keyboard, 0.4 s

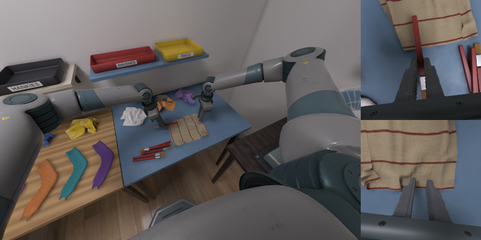R 134 617 548, -8 100 -1, -16 0 99, 22. L -111 584 467, 23 97 7, 26 1 -97, 13. Base. Head -23 49. Camera 650, 0 76 65, 100 0 0

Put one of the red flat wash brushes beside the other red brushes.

R> r13 s2 e1 L> a37 r1 s26 q2 x4
